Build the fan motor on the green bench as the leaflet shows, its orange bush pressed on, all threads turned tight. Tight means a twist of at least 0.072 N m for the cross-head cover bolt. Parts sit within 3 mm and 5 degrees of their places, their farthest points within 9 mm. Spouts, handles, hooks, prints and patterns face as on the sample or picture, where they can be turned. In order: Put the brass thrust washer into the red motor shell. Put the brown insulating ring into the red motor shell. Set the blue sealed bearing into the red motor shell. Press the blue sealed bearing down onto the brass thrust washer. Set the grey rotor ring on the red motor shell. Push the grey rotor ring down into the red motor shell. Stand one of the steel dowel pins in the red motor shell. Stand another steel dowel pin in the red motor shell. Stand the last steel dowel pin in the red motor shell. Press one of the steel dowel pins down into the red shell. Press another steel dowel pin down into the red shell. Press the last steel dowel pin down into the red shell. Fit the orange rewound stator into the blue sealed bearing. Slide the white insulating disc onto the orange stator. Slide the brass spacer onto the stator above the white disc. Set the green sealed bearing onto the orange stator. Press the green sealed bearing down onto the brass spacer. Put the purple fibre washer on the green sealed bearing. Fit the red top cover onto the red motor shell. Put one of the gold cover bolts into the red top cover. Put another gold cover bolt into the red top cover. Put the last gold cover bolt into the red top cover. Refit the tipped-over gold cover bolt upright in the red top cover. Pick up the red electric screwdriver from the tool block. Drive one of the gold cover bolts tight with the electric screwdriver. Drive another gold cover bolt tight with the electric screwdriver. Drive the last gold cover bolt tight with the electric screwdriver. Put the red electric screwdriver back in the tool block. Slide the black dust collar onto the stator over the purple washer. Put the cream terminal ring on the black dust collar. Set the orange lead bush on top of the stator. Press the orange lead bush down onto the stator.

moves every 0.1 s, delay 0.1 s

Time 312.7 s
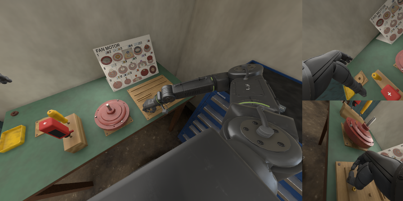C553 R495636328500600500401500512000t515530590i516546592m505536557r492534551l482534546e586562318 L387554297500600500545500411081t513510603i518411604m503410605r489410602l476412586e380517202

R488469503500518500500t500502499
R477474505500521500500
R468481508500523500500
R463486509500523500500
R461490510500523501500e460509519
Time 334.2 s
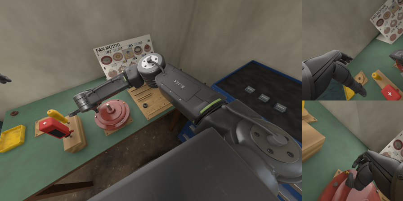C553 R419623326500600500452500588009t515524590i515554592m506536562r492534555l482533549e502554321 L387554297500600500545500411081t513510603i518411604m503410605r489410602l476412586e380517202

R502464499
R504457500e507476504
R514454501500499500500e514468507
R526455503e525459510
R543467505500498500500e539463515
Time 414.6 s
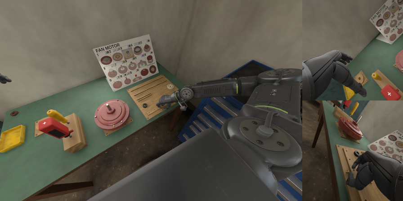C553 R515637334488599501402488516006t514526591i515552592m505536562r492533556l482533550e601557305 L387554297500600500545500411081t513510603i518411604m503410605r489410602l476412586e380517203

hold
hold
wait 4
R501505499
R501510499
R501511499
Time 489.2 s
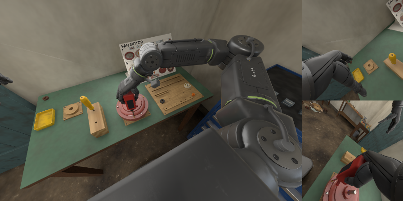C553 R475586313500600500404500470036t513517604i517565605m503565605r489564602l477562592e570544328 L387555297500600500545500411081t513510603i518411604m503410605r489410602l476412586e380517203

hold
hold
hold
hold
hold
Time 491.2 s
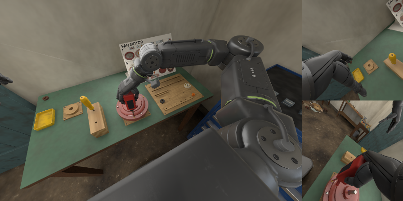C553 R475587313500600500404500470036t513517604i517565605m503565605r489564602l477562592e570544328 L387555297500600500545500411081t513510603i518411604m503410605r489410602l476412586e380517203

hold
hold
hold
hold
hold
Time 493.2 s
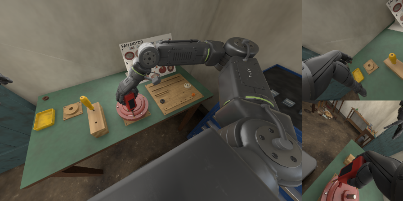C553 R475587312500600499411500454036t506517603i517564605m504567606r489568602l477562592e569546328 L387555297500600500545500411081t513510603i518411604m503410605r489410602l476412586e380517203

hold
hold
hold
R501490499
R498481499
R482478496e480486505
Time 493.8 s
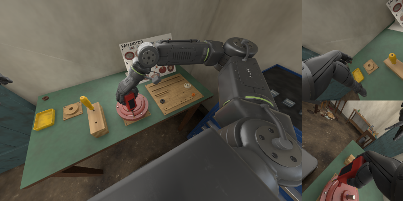C553 R475587312501600499412500453036t506517604i517565605m504567606r489567602l477562592e568545328 L387555297500600500545500411081t513510603i518411604m503410605r489410602l476412586e380517202

R463478492
R446485488500500500500
R436495488
R432499489e430495506
R432500489499500500500e428494500
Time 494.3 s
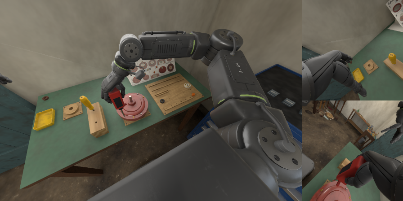C553 R454581309501600499412500453036t512516604i517565605m503565605r489564602l477562592e547541332 L387555297500600500545500411081t513510603i518411604m503410605r489410602l476412586e380517202

R437499488
R444499488500500500500
R452499490
R460499492
R470500494
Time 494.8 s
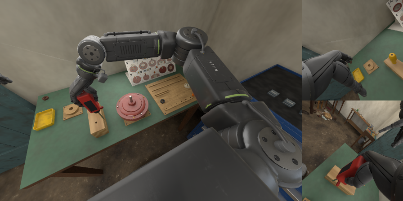C553 R433581305502600498412501453036t512516604i517565605m503565605r489564602l477562592e523540330 L387555297500600500545500411081t513510603i518411604m503410605r489410602l476412586e380517202

R478500496
R488499497
R495499498
hold
hold
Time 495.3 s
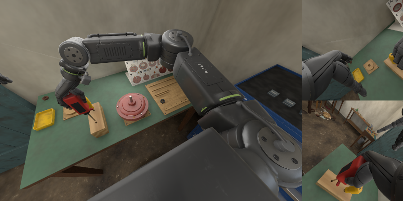C553 R425581304502600498412501453036t512516604i517565605m503565605r489564602l477562592e518540328 L387555297500600500545500411081t513510603i518411604m503410605r489410602l476412586e380517202

hold
hold
hold
R503498500
hold
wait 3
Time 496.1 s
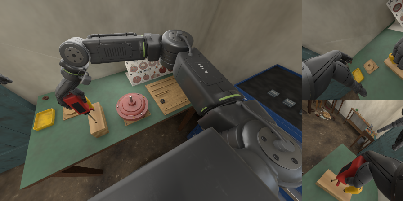C553 R425581304502600498412501453036t512516604i517565605m503565605r489564602l477562592e518540328 L387555297500600500545500411081t513510603i518411604m503410605r489410602l476412586e380517202

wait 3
R500501498
R499505497
R499507497
R500507498
R501507499
R502506499e499502500
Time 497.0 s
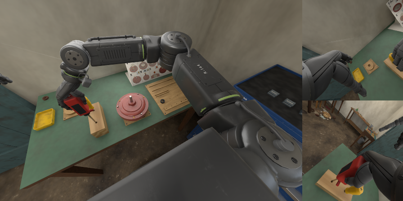C553 R425584304502600498412501453036t512516604i517565605m503565605r489564602l477562592e517542328 L387555297500600500545500411081t513510603i518411604m503410605r489410602l476412586e380517202

R502507499e499502500
R502506499e499502500
R502504499e499503500
Re500502500
hold
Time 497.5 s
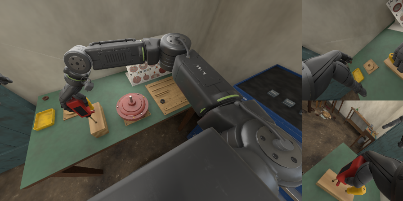C553 R425587304502600498412501453036t512516604i517565605m503565605r489564602l477562592e517543328 L387555297500600500545500411081t513510603i518411604m503410605r489410602l476412586e380517202

hold
hold
R501503499
R501508499
R501514499
R502518500
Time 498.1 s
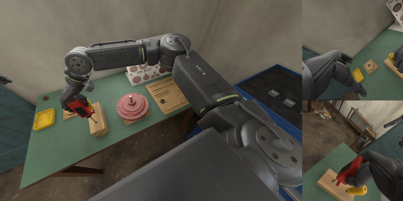C553 R425588304502600498412501453036t512516604i517565605m503565605r489564602l477562592e517544328 L387555297500600500545500411081t513510603i518411604m503410605r489410602l476412586e380517202

R502520500
R502521500
R502519499
R502516499e498509500
R502513499e498506500
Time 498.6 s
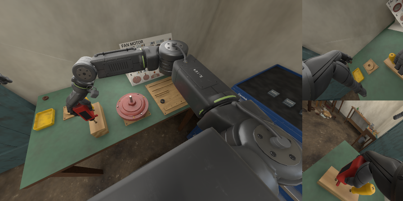C553 R425597304502600498412501453036t512516604i517565605m503565605r489564602l477562592e517549328 L387555297500600500545500411081t513510603i518411604m503410605r489410602l476412586e380517202

R501509499e498504500
Re498502499
hold
hold
hold
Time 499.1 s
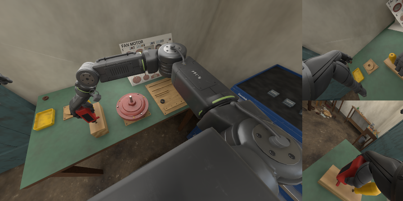C553 R425601304502600499412501453036t512516604i517565605m503565605r489564602l477562592e517549328 L387555297500600500545500411081t513510603i518411604m503410605r489410602l476412586e380517202

R502500499t501520495i500492499m500492498r501497500
Rt501500500i500499500m500499500r500499500
Rt500499500i500501500m500501500r500501500l500501500
Rt500499500i500502500m500502500r500502500l500502500
Rt500499500i500502500m500502500r500503500l500503500
Rt500498500i500503500m500503500r500503500l500504500
Rt500490499i500509500m500508500r500508500l500509500
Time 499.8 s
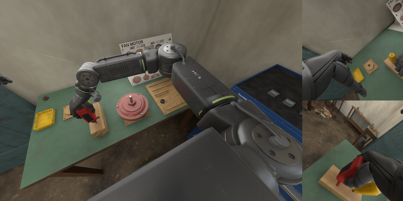C553 R425601304501600498412501453043t512513604i517568605m503568606r489567602l477565592e517550328 L387555297500600500545500411081t513510603i518411604m503410605r489410602l476412586e380517202

Rt500484499i501516500m500512500r501513500l501510500
Rt501482499m500511500r501512500l501510499
Rt500492500i501506500m500506500r501506500
Rt500500501i500499500m500501500r500501500l500505498
Ri500496500l499503499
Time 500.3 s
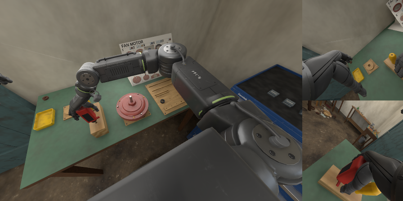C553 R425601304502600498412501453072t512497604i518582605m503580606r490580602l477578591e517550328 L387555297500600500545500411081t513510603i518411604m503410605r489410602l476412586e380517202

Ri500496500
hold
Rt501509501i500497501m500498500
Rt501520500i500492501m500495499
Rt500502500i500499500m500500499
Rt500499500i500498500m501500500r500494500l500496502
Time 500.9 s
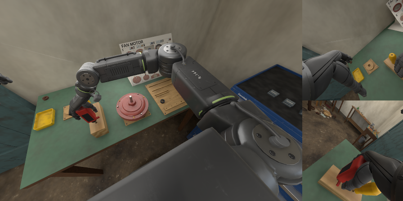C553 R425601304502600498412501453053t513510605i518574606m503576605r489580602l476580590e517550328 L387555297500600500545500411081t513510603i518411604m503410605r489410602l476412586e380517202

Rt500496500i500498499m500498500
Rt500504499i500494499m500495500r500491500l501492502
Rt500506499
Ri500498500
Rt500503500i500497500m500496500r500494500l500495500
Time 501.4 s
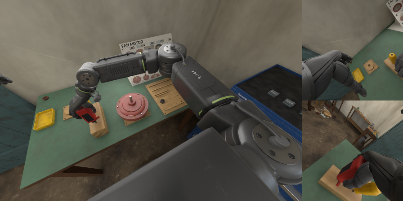C553 R425601304502600498412501453048t513511605i518570605m503573605r489570602l477571592e517550328 L387555297500600500545500411081t513510603i518411604m503410605r489410602l476412586e380517202

Ri500497500m500496500r500494500l500495499
R501497500l500495499
R501492500i500498500m500497500r500496500l500497500
R501485500i500498500r500499500l500498500
R502478499m500498500r500499500l500498500
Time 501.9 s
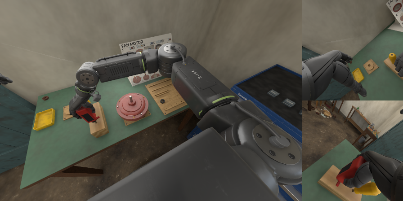C553 R425600304502600498412501453043t513512605i518567605m503568605r489564603l477565592e517549328 L387555297500600500545500411081t513510603i518411604m503410605r489410602l476412586e380517202

R502470499r500499499l500498500
R502464499i500499500m500499500
R501463499m500499500e498481498
R501465499l500499500e499483498
R501474499e498487498
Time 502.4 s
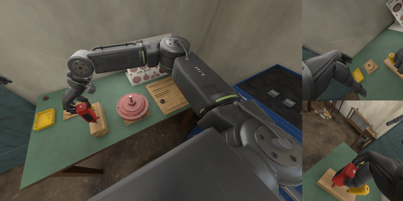C553 R425586304501600499412501453042t513512605i518565605m503567605r489564602l477563592e517542328 L387555297500600500545500411081t513510603i518411604m503410605r489410602l476412586e380517202

R502485500t500489500i500512500m500512500r500515500l499507501e499493499
Rt500495500i500506500m500505500r500508500l500511500
Rt500491500i500509500m500508500r500511500l500512499
Rt500494500i500506500m500505500r500506500l501509498
hold
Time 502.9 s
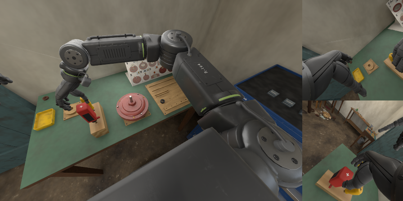C553 R425582304502600498412501453057t513505605i518574605m503574605r489575602l477574592e517540328 L387555297500600500545500411081t513510603i518411604m503410605r489410602l476412586e380517202

hold
Rt500498500i500502500
Rt500496499i501505500m501503500r500488499l500495501
Rt500492499i502508499m501507500r501465486l502475500
Rt500491499i502509499m502510500r502457466l505457483
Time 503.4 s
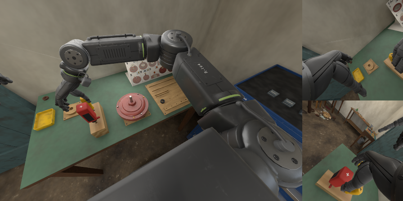C553 R425582304502600498412501453073t513497605i518583605m504581605r489564600l478570592e517540328 L387555297500600500545500411081t513510603i518411604m503410605r489410602l476412586e380517202

R501499499t500493499m501509500r502470459l505461464
Rm501505500r501488468l503479463
Rl500496476
Rt500499500l500501492
R503499500t500502501i500495501m500498500r500500497l500501496
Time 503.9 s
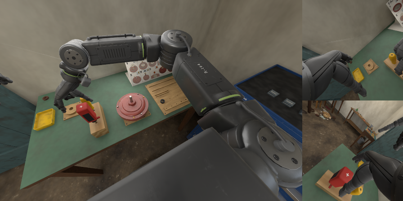C553 R425582304502600498412501453081t513490603i520589604m505590606r491534557l482532553e517540328 L387555297500600500545500411081t513510603i518411604m503410605r489410602l476412586e380517202

R508496503t500508501i500490501m500492500
R516492507t500512501i500486501m500488500
R528490513t500512500i500488500m500489500
R540492520500501500500t500511500i500489500m500489500
R551495526t500512500i500491500m500488500e549500510
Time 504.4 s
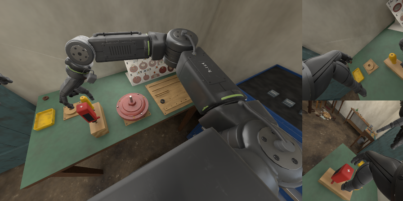C553 R434579309501600499411500454055t513505604i520571605m505574606r491534555l482532551e525540330 L387555297500600500545500411081t513510603i518411604m503410605r489410602l476412586e380517202

R559497529t500508500i500495500m500490500
R563498531500501500500t500505500i500497500m500495500
R564498531t500504500i500498500l500501499
R564499532500502499500t501513498i500493499m500495498r500500499l501501498e561507498
R564500532t500501500i500499500m500498500r501500500l501500500e559506494
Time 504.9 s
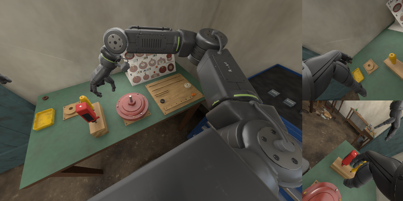C553 R456578320501600499411500455038t513515604i520565605m505566605r491534555l482533550e549542332 L387554297500600500545500411081t513510603i518411604m503410605r489410602l476412586e380517202

R564500532m501500500r500500501e558505490
R565500532500501500500t499494501m500502501r500500501l500500501
R565499532500501500500
R565499532
R564500532500501499500t500499500
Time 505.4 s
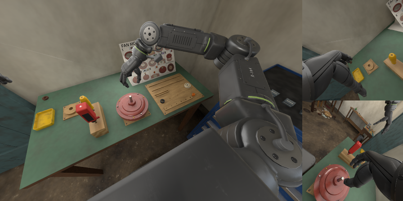C553 R482579334500600499410500457040t512513605i520565605m505566605r492534556l482533550e572545327 L387555297500600500545500411081t513510603i518411604m503410605r489410602l476412586e380517202

R564500532500502499500e540505480
R563502532e537503479
R563506531e532503480
R557519528501501500500e527507482
R550534525e522510484
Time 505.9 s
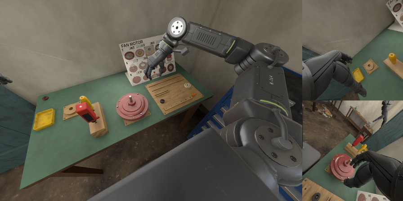C553 R507581347500600499409500458041t512513605i520566605m505566605r492534556l482533550e588547318 L387555297500600500545500411081t513510603i518411604m503410605r489410602l476412586e379517202

R536550518500502500500
R522560510
R511566504
R504568500501501499500
R501566499
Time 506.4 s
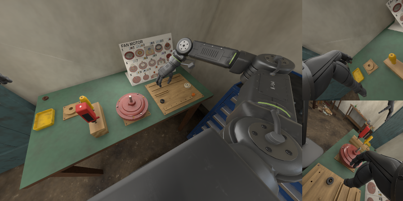C553 R517605352500600499408499460041t512513605i520566605m505566605r492534556l482533550e591554315 L387555297500600500545500411081t513510603i518411604m503410605r489410602l476412586e379517202

R500563498501502500500
R501555498e493513504
R501547498e493511504
R500537499e492511504
R500528499501500500500e494509503
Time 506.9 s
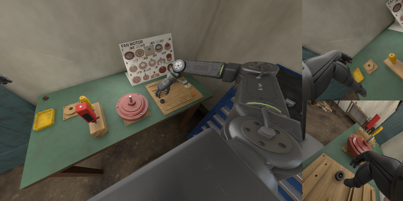C553 R517628352500600499408500462041t512513605i520566605m505566605r492534556l482533550e589560317 L387555297500600500545500411081t513510603i518411604m503410605r489410602l476412586e379517202

R500517499e496505502
Re498503501
hold
hold
hold
hold
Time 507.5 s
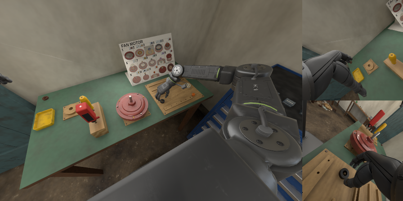C553 R517632352500600500408500462041t512513605i520566605m505566605r492534556l482533550e588561317 L387555297500600500545500411081t513510603i518411604m503410605r489410602l476412586e380517202

hold
hold
R499499499
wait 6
R502504497
R503509496
R504512496
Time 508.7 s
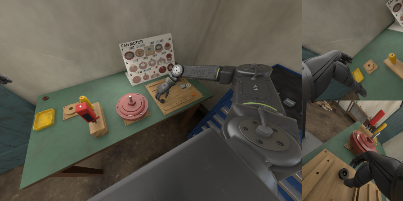C553 R517633351500600500408500462041t512513605i520566605m505566605r492534556l482533550e588562317 L387555297500600500545500411081t513510603i518411604m503410605r489410602l476412586e380517202

R503513497
R502511498
R501509498
hold
R500502499
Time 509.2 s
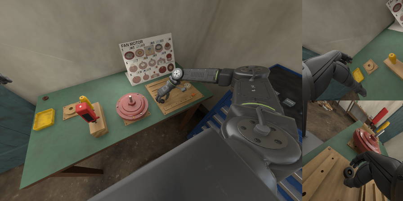C553 R518638351500600500408500462041t512513605i520566605m505566605r492534556l482533550e588563317 L387555297500600500545500411081t513510603i518411604m503410605r489410602l476412586e380517202

hold
hold
hold
Rt500506500i500495500m500495500
hold
Ri500495500m500495500
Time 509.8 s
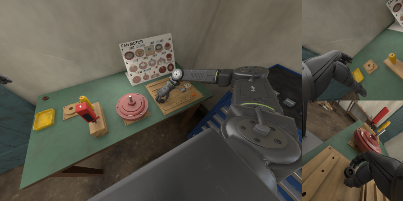C553 R518638351500600500408500462034t512516605i520562605m505563605r492534556l482533550e587563317 L387555297500600500545500411081t513510603i518411604m503410605r489410602l476412586e380517202

Rt500505500i500495500m500495500
Rt500505500i500495500m500495500
Rt500502500i500498500m500498500
Rt501508498i500497499m500497498r500500499l500500499
Rt502516495i499493498m500494497r500500497l500500498
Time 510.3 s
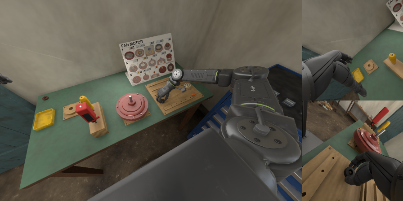C553 R518638351500600500408500462027t512519605i520559606m505559606r492534555l482533550e587563317 L387555297500600500545500411081t513510603i518411604m503410605r489410602l476412586e380517202

Rt502522493i499490497m500491496l501500498
Rt502520494l501500498
Ri499488497m500489497r500500498l501500498
Rr500500498
Rt502520494r500500498l500500498
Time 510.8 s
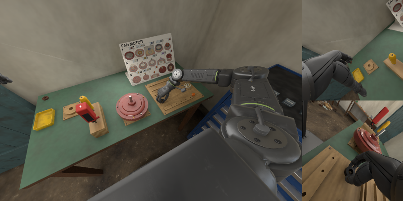C553 R518638351500600500408500462025t513521604i520558605m505558605r492534552l483533547e587563317 L387555297500600500545500411081t513510603i518411604m503410605r489410602l476412586e380517202

hold
Ri498490497m499490496r500500498l500500498
hold
R500498499
R500490499m500491497r500501498l500501498
R500481499
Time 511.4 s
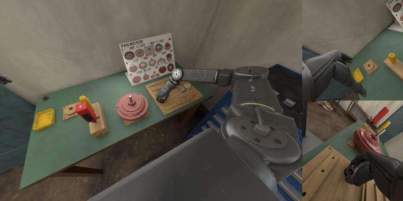C553 R518638351500600500408500462025t513521604i520558605m505558605r492533549l482533545e588563317 L387555297500600500545500411081t513510603i518411604m503410605r489410602l476412586e380517202

R500467499500501500500
R497457498
R486451495500502500500
R472450492500502500500r500501499l500501499
R459454488500502500500e486488512
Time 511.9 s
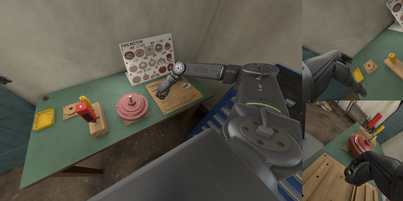C553 R515623350500600500407500463025t513521604i520558605m505558605r492534548l482534543e590558316 L387555297500600500545500411081t513510603i518411604m503410605r489410602l476412586e379517202

R450458486500502500500e478488517
R446463485500502500500e473490519
R444466484500503500500e469491520
R444468483e466490520
R444469484500503501500e462489520
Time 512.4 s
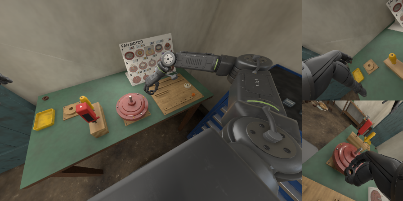C553 R492606344501600500406501467025t513521604i520558605m505558605r492535547l482535542e579554323 L387555297500600500545500411081t513510603i518411604m503410605r489410602l476412586e380517202

R447471485
R451474486500502501500
R456481487
R461489488
R469499490500501501500
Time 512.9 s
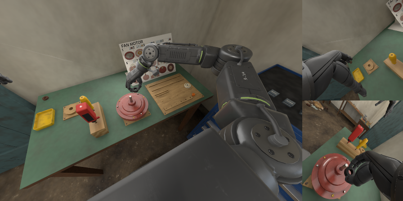C553 R472596339500600500405500469025t513521604i520558605m505558605r492535547l482535542e565550330 L387555297500600500545500411081t513510603i518411604m503410605r489410602l476412586e380517202

R477508492
R486513495
R493513497
R498509498
R500505499
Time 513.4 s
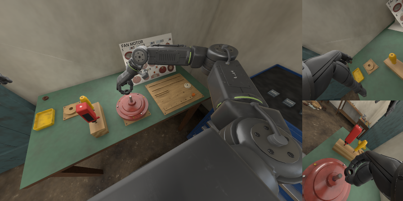C553 R465600337500600500405500470025t513521604i520558605m505558605r492535547l482535542e559552331 L387555297500600500545500411081t513510603i518411604m503410605r489410602l476412586e380517202

hold
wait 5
R502499499
hold
hold
hold
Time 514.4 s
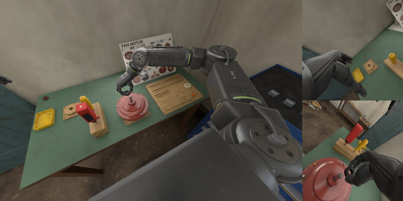C553 R465601337500600500405500470025t513521604i520558605m505558605r492535547l482535542e559552331 L387555297500600500545500411081t513510603i518411604m503410605r489410602l476412586e380517202

Rt501521494r499501500
hold
hold
R505502497e501496500
R508503495e505496499
R510505494e508499498
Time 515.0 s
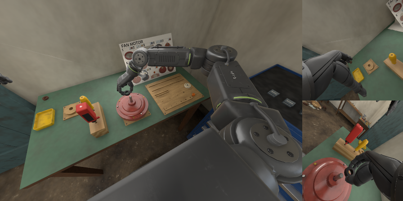C553 R466601337500600500405500469025t512521604i520558605m505558605r491536547l482535542e560552331 L387555297500600500545500411081t513510603i518411604m503410605r489410602l476412586e380517202

R510505495500501500500e508502498
R507506497
R504506498
R502505499
hold
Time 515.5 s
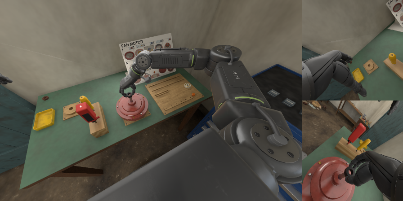C553 R469604335500600500405500470025t512521604i520558605m505558605r491536547l482535542e563552330 L387555297500600500545500411081t513510603i518411604m503410605r489410602l476412586e380517202

R501503499
R501502499
R501503499
R501503499
R501504499
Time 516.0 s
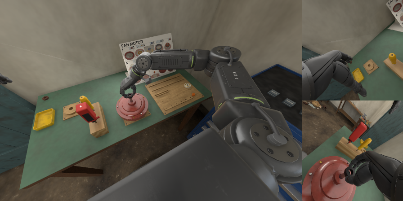C553 R469605335500600500405500470025t512521604i520558605m505558605r491536547l482535542e563553330 L387555297500600500545500411081t513510603i518411604m503410605r489410602l476412586e380517202

R501503499
R501503500
hold
hold
hold
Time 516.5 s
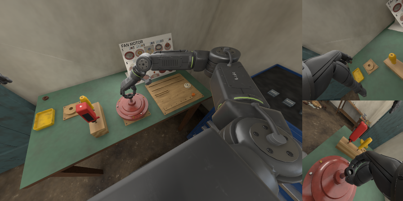C553 R469606335500600500405500470025t512521604i520558605m505558605r491536547l482535542e563553330 L387555297500600500545500411081t513510603i518411604m503410605r489410602l476412586e380517203

R500506499
R500511499
R501518499
R501522499
R501523499
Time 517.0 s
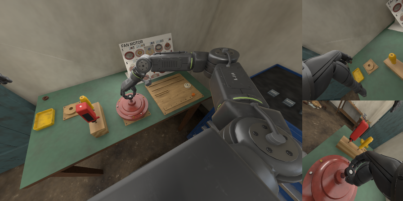C553 R469609335500600500405500470025t512521604i520557605m505558605r491536547l482535542e562555330 L387555297500600500545500411081t513510603i518411604m503410605r489410602l476412586e380517203

R501522499
R501519499
R501515499t503521493i498489497
hold
hold
